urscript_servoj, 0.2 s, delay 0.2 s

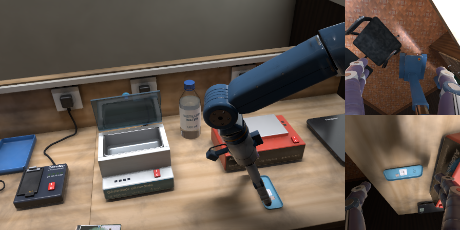R joints 159 55 114 -74 -80 79, 377 -473 68, -31 -29 -91, 61 -79 4, 124, tips 0 -71 145, 12 70 147, -12 70 147. L joints 161 0 85 0 -75 90, 547 225 290, 0 0 -100, 0 -100 0, 126, tips 0 75 145, 12 -74 147, -12 -74 147. Torso joints 778. Camera 202 72 623, 51 -65 -56, -81 -59 -6
servoj([2.7698, 0.9548, 1.9835, -1.2927, -1.3903, 1.3790]) # right
rq_move(4) # right
set_thumb([0.000, -0.071, 0.145]) # right
set_index([0.012, 0.070, 0.147]) # right
set_middle([-0.012, 0.070, 0.147]) # right
servoj([2.8073, 0.0003, 1.4880, -0.0003, -1.3030, 1.5707]) # left
rq_move(0) # left
set_thumb([0.000, 0.075, 0.145]) # left
set_index([0.012, -0.074, 0.147]) # left
set_middle([-0.012, -0.074, 0.147]) # left
set_torso([0.778])

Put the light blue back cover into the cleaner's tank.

servoj([2.7688, 1.0331, 1.9907, -1.3714, -1.4230, 1.3915]) # right
set_index([0.012, 0.070, 0.146]) # right
set_middle([-0.012, 0.070, 0.146]) # right
servoj([2.8064, 0.0008, 1.4870, -0.0006, -1.3033, 1.5707]) # left
